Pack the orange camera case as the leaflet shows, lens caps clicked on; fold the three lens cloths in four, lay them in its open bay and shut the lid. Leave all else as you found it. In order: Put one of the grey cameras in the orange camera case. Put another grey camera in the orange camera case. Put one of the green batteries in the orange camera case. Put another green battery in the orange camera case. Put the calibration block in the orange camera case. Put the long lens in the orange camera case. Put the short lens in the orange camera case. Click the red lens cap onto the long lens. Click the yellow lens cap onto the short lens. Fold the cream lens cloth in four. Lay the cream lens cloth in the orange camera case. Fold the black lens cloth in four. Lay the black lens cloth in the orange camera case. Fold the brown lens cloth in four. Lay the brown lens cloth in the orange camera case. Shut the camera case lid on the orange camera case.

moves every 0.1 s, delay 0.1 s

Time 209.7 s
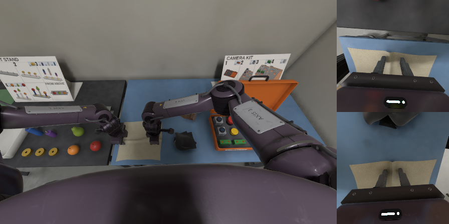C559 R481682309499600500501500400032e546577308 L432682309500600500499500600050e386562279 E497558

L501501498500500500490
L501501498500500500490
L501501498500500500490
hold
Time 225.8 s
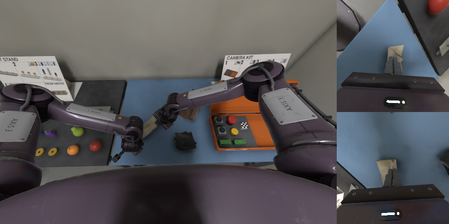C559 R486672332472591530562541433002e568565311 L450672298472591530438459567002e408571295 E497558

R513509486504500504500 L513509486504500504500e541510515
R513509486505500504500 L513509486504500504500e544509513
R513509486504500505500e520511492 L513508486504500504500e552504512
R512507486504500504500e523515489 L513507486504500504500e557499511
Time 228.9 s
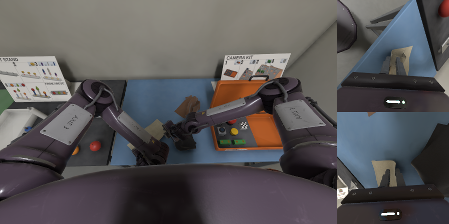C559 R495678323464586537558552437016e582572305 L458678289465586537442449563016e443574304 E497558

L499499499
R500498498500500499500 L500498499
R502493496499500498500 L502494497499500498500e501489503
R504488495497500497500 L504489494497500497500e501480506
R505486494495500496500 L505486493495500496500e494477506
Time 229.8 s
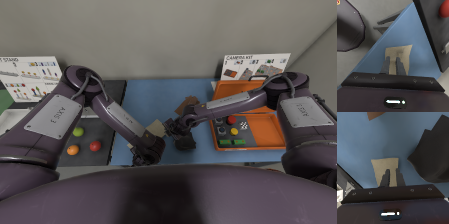C559 R497671320472591530561540432020e581568306 L460671287472591530439459568016e437563306 E497558

R499486501490507492507 L490486508489507492508e429478485
R498485500489508491500 L489485509489508492500e429482477
R499485500489507491504 L489485509490507491504e436484470
R500486500490506493500 L491487508491506492500e448491470
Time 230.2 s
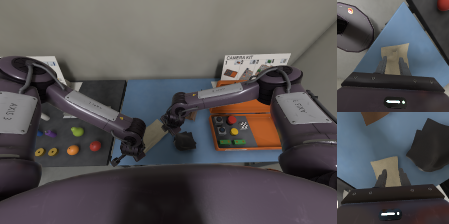C559 R497665320486597517557522421034e575565309 L456665290485597517443478579034e411553300 E497558

R500489500492506494500 L494489506492506494500e462499474
R502492500495504495500 L497492504494504496500e475502482
R501494500497502497500 L498494503497502498500e486502489
R501497499498501499500 L499497500498501499500
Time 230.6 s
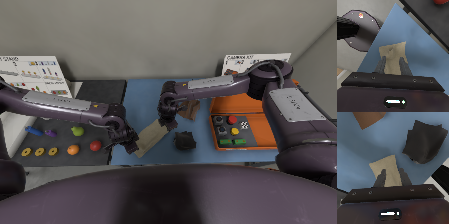C559 R497660321496600506552507415038e568562311 L453660294496600506448493585038e394551289 E497558

R501499499499501500503 L500499499499501500503
hold
hold
hold
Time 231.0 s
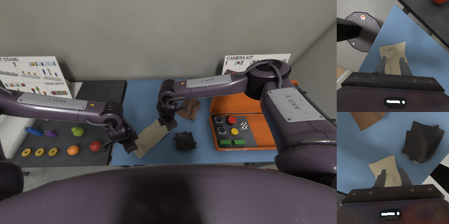C559 R497660321497600504551505414038e567562311 L453660294497600504449495586038e392552287 E497558

hold
hold
hold
R500500498500502500500 L501500501500502499500
R499500496500505501500 L501500504500505499500
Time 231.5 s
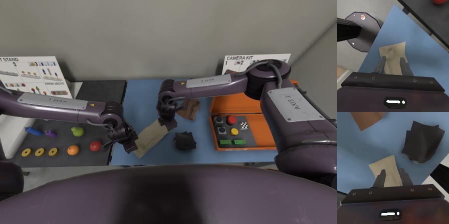C559 R497660321497600504551505414041e567562311 L453660294497600504449495586041e392552287 E497558

R498501494500507502500 L501501507500508499500
R497502492499510502503 L501501509500510498504
R496502491498513502500 L501501512500512498500
R495502490499514502505 L501502514500514498506
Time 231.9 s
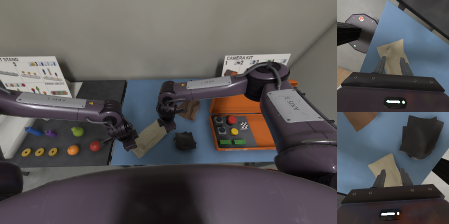C559 R496661319495600503541505409041e567564311 L453661297500600504459496591041e391552286 E497558

R495502490499515502500 L501502514499515497500
R495502490498515503500 L502502514499515497508
R495502489498515503500 L502502514500515497500
R495502489498515503504 L502502514500515497500
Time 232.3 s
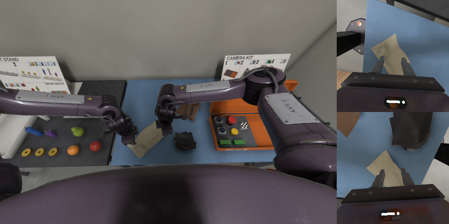C559 R493662315493600502519504402046e568568310 L453662304505600502480499598049e391551286 E497558

R494502489499515503500 L501502514500515497500
R494503490499515502500 L502503513499516497503e501506501
R494504491498515502500 L503503511499516497500
R493504492499515503500 L504504510500515498500
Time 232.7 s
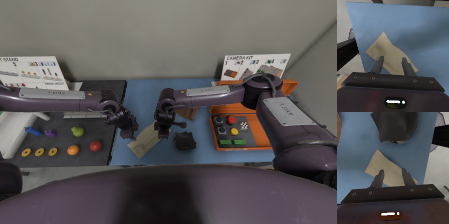C559 R490663310490599502495502400050e568572309 L453663311510600500505500600052e391552286 E497558

R492505493500515503500 L506505509500515498500
R492507494501516502503e495507499 L508506506499515498500
R492507496501516502500 L509507505499515498500
R492507497501515502500 L509508504499515498500
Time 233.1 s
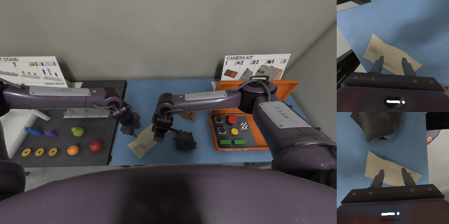C559 R487666308487599504471500404050e567576308 L456666315513599496528500596052e394553289 E497558

R491508496501515502500 L509508504499516498500
R491508496501515502500 L509507504499516498500
R491508497502515503500 L509507504500515498500
R491507496502515503500 L509507503500514498500e517502512
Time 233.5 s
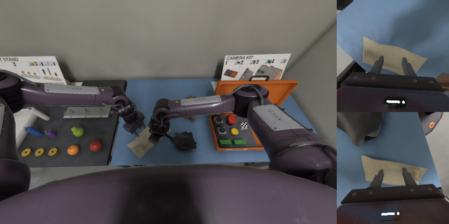C559 R482670306485598510447500415053e563582306 L460670318515598490553501585052e401555294 E497558

R493506496501513502500 L508507502499513499500
R494506497501511501500 L507506503499511499500
R496507498501508501500 L505506502500508499500
R498508498500505501500 L503507500500506499500e505510502
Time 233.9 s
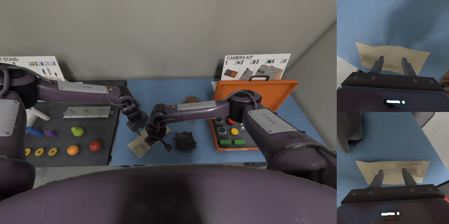C559 R479673306485598514433500426053e560585304 L463673319515598486567500574052e406555297 E497558

R499508499 L502508499e504513501
R500509499500501500500 L501509499e504512501
R501510499 L501511499e503510500
R501511499 L501512499
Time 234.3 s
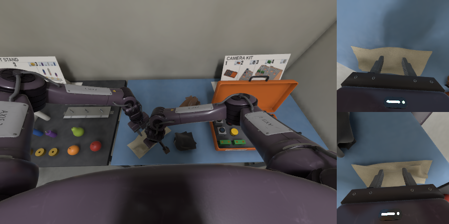C559 R478678305486598515429500430053e559588303 L463678319515598485571500571052e407561297 E497558

R501510499 L501510500
R500509499 L500509499
R501506499500500500497 L500505499
hold
